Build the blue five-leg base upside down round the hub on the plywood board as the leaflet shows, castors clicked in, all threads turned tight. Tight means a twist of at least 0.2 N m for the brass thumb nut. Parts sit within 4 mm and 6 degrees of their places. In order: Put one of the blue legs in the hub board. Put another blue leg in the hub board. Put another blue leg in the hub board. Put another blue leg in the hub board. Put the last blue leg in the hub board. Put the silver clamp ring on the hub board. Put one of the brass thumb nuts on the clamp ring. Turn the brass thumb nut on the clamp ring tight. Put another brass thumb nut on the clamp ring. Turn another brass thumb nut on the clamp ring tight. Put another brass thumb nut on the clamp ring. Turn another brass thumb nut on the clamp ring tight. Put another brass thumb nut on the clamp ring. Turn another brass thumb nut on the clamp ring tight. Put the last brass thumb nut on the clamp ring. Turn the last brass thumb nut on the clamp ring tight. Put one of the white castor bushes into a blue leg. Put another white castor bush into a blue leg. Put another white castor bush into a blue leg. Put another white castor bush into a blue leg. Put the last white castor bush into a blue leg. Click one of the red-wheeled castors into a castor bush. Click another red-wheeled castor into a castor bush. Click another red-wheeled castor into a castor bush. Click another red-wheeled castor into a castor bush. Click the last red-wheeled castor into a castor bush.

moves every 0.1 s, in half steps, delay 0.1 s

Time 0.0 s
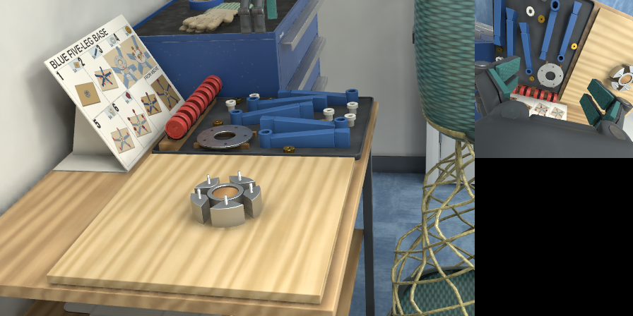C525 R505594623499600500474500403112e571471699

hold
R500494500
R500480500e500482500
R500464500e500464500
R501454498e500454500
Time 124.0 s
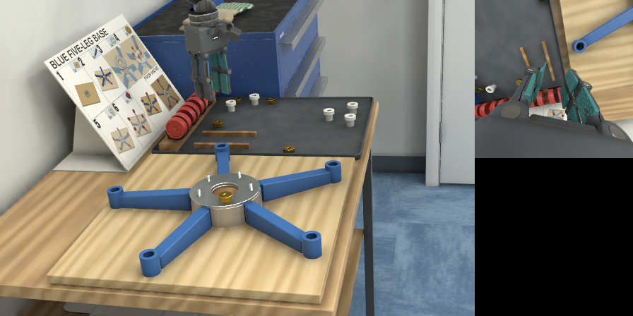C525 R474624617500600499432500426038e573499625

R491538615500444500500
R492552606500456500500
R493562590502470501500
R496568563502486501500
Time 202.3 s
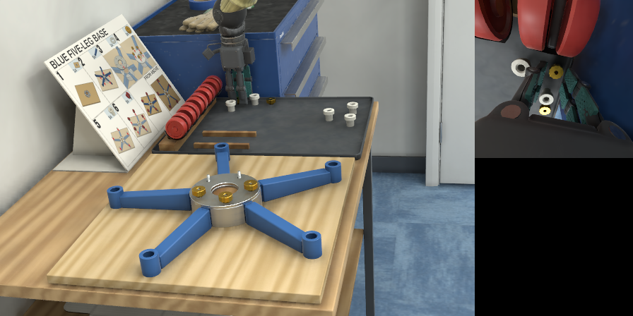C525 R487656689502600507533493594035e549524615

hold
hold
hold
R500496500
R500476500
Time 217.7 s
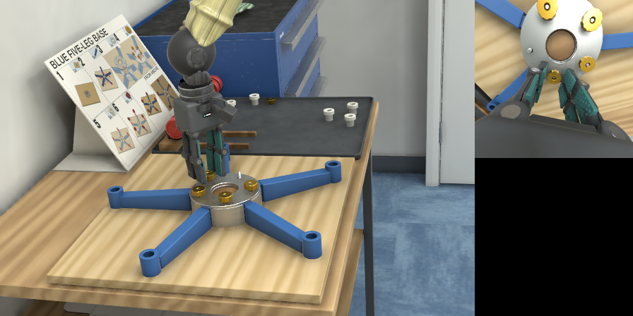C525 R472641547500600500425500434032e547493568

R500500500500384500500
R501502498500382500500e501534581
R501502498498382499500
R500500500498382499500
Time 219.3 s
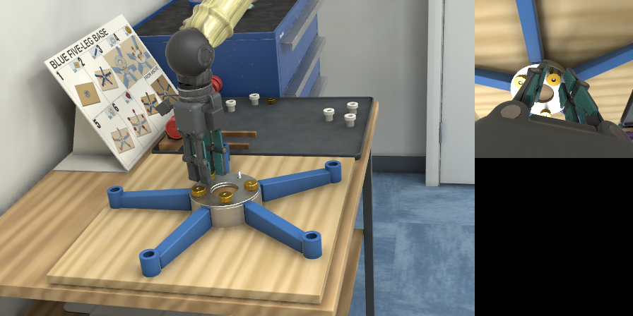C525 R472641547501600500554500584032e549524616

R501500498497394501500
R500502500498394499500e502530520
R500500500500396500500
R501500498500418500500e503520514
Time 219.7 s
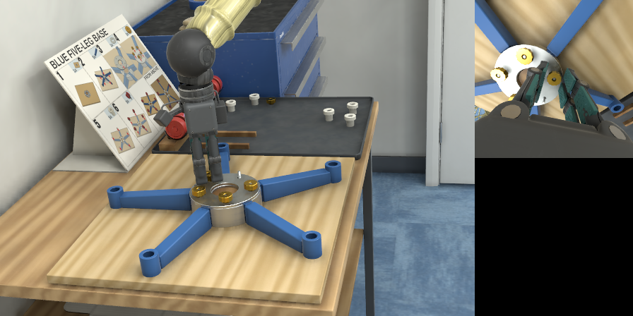C525 R472641547500600500477500597032e550530620

R501498498500458500500
R498498499500488500500
R500500500
hold
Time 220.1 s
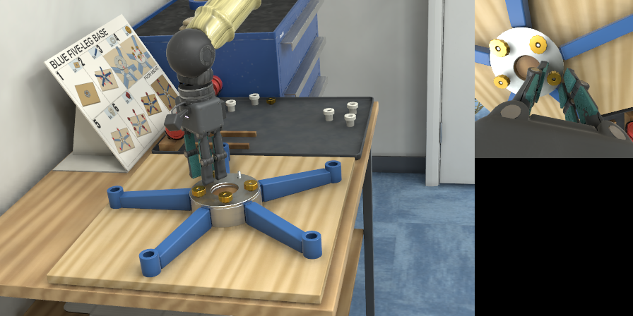C525 R472641547500600500442500582032e550533622

hold
R500500500500500500469
hold
hold
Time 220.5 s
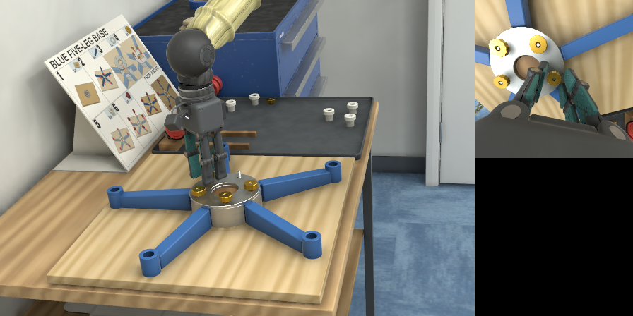C525 R472641547500600500443500582030e550533622

hold
R501500498500504500500
R501500498500538500500
R501500498500578500500e499482490
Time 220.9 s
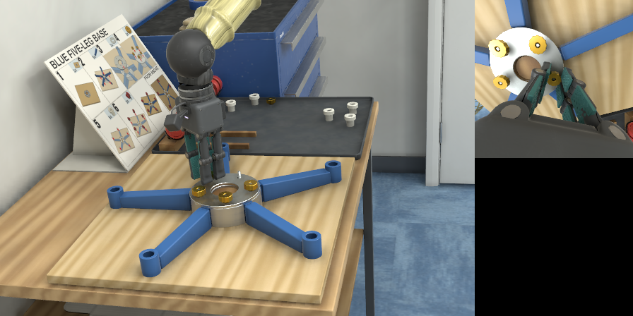C525 R472641547500600500443500582022e550533622

R501500498500600500500
R500500500500606500500e499474483
R500500500503608499500e497474479
R500500500503608499500
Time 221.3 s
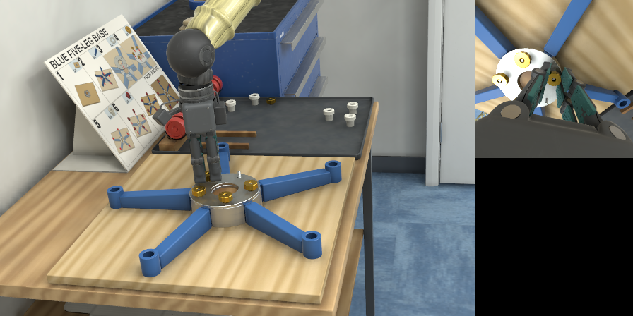C525 R472641547500600500507500600022e550528619

R501500498501608498500e496454465
R500498500502608501500e496440450
R500498500503606499500
R500498500503608499500
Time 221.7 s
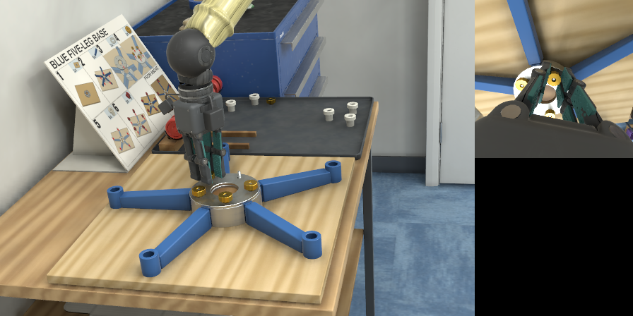C525 R472641547500600499577501563022e549519612

R500498500503612499500
R500498500503614499500e497458448
R500498500503612499500
R499498502501614498500
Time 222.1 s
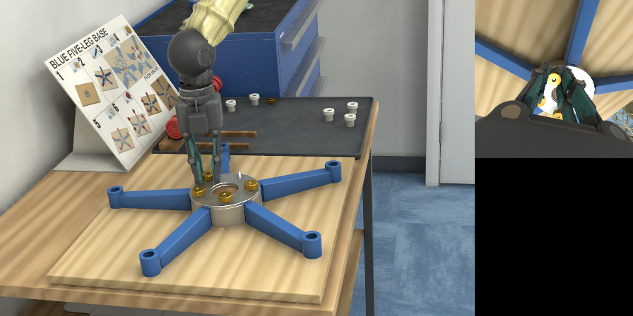C525 R472641547500600499599500486022e548509601

R499498502501616498500
R499498502503618499500e497460430
R499496502503618499500
R499496502503618499500
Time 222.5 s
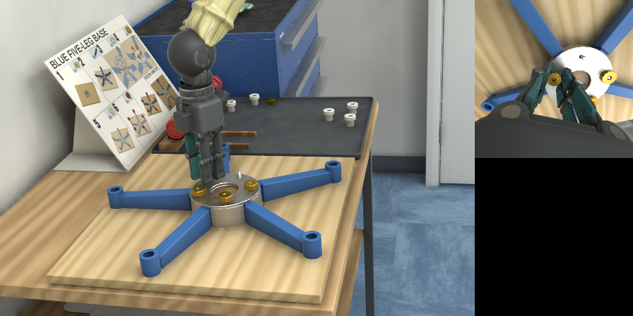C525 R472642546500600499553499415022e548501588

R499496502503618499500
R498496503503618499500e498472416
R498496503503618499500
R498496503503618499500
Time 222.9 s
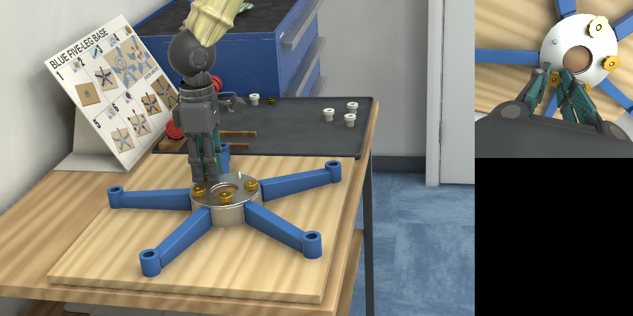C525 R472642546500600499468499405022e547494572

R498494503504618500500e502484411
R498494503504608500500
R498494503503598499500e501494434
R497494505502596501500
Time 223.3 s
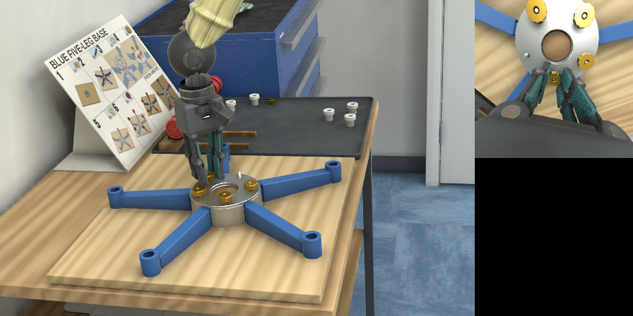C525 R472642546500600499407500463022e547491555

R497494505502604501500
R497494505504612500500e503502417
R497494505504616500500
R497494505503614499500
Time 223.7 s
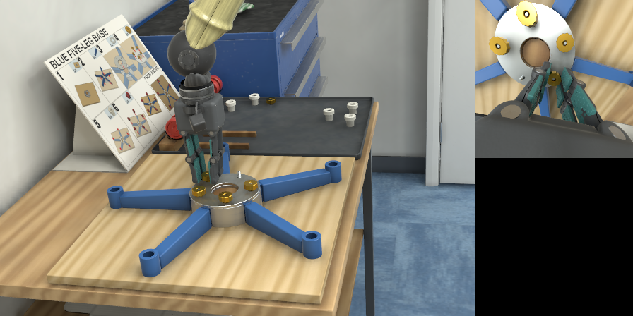C525 R472642546500600499408501539022e547491541

R497494505502606501500e505512425
R497494505503596502500e504506453
R497494505504568500500e502500482
R497494505502530501500
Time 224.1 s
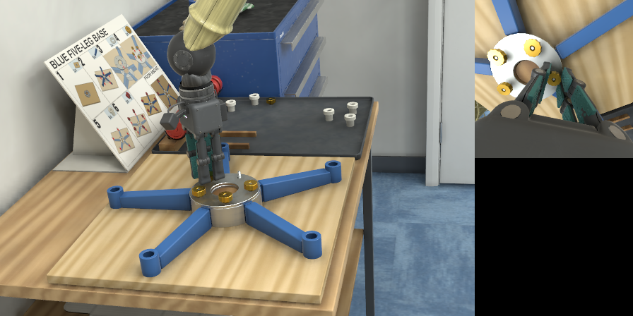C525 R472642546500600499463501593022e547493528

R497494505502506501500
hold
R500500500500500500500
hold
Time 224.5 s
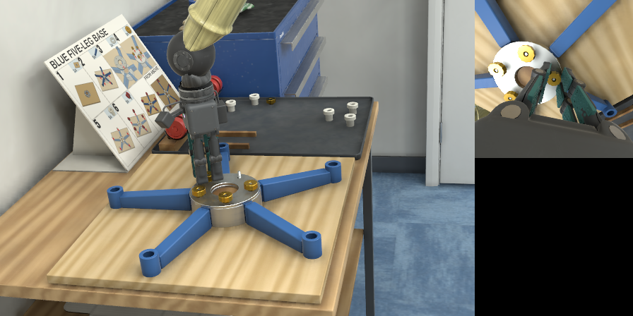C525 R472642546501600500476501597022e547493527

hold
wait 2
R500500500500500500500
hold
hold
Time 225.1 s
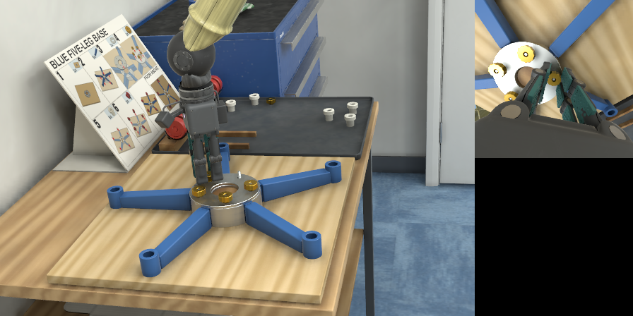C525 R472642546501600500478501597022e547493527

hold
R500500500500500500500
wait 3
R500500500500498500510
R500500500500498500509
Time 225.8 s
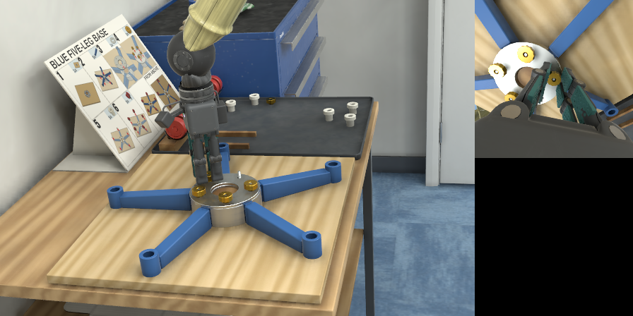C525 R472642546501600500478501598022e547493527

hold
hold
R501500498500490500500
R499496502502448501500
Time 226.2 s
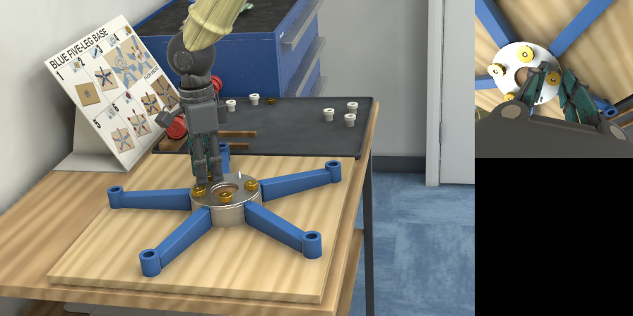C525 R472642546501600500478501597031e547493527

R498494503502408501500
R498496503500388500500
R500500500498384499500e496492589
R500500500498382499500
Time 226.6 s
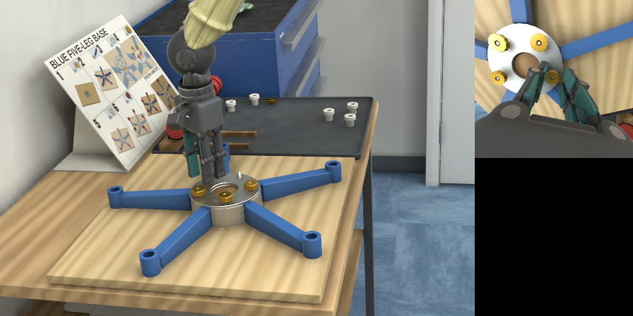C525 R472641547500600501428499569031e547491537

R500500500500382500500
R501500498500384500500e499506584
R501500498501384498500
R502500501500382500500
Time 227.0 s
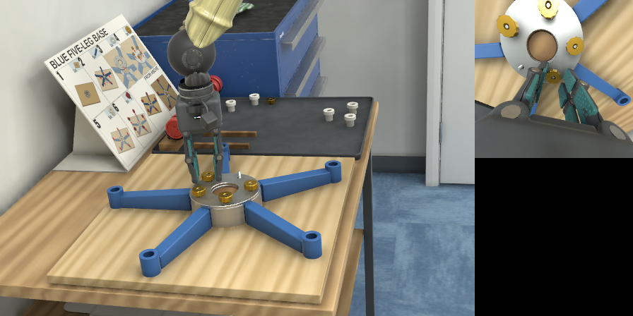C525 R472641546500600500401500488031e547491555

R501502498498382499500
R501502498498384499500e500524590
R500500500498384499500
R502500501500382500500
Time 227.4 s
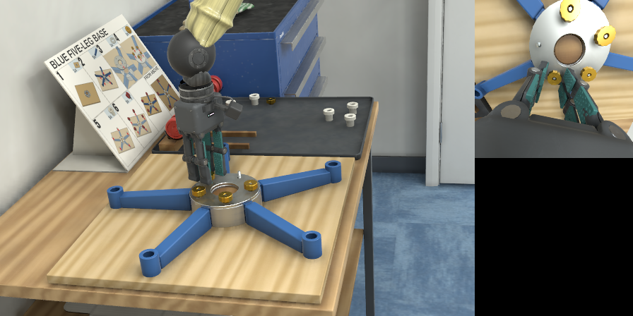C525 R472641547500600500446500416031e547495573

R501500498500382500500e502536579
R500500496500382500500
R500502500498384499500
R500502500498386499500e502542568
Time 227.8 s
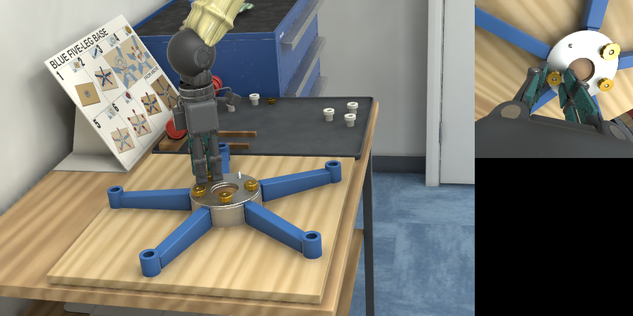C525 R472641547500600500532500405031e548502590

R501500498500386500500
R501500498500386500500e504542554
R501500498498388499500
R500502500498390499500
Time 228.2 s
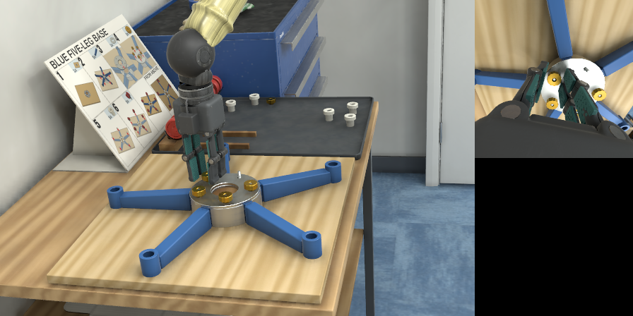C525 R472641547500600500593500462031e548511603

R501500498499392502500e503538540
R502500497499394502500
R501500498498394499500
R501500498498392499500e501536529
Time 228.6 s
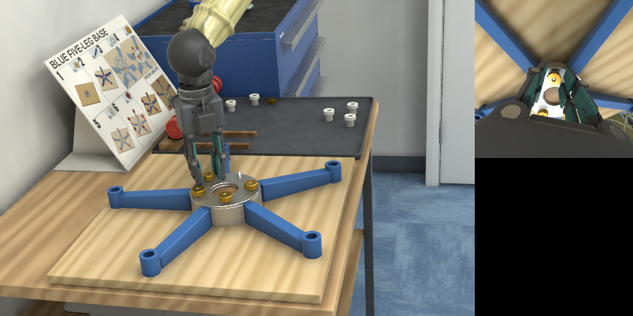C525 R472641547500600500591500542031e549519612

R500500500500392500500
R500502500499392502500e503532525
R501500498499394502500
R501500498500394500500e502530520
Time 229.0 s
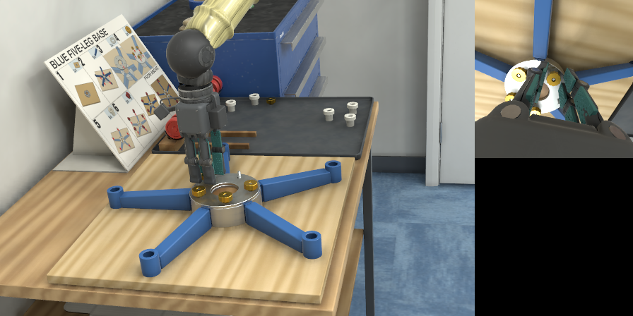C525 R472641547500600500532500595031e550526617

R499500497500394500500
R500500500498396499500e503528518
R500500500498424499500
R500500500500466500500
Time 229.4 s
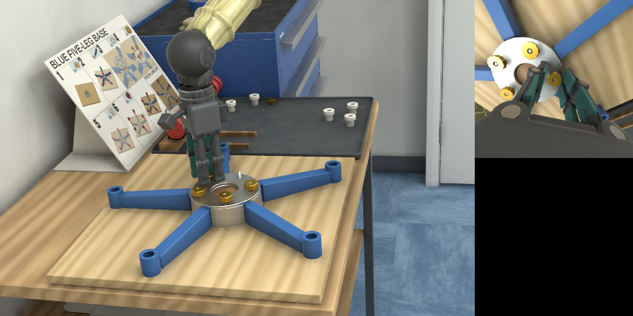C525 R472641547500600500455500590031e550532621

R501500498
hold
R500500500500500500469
hold
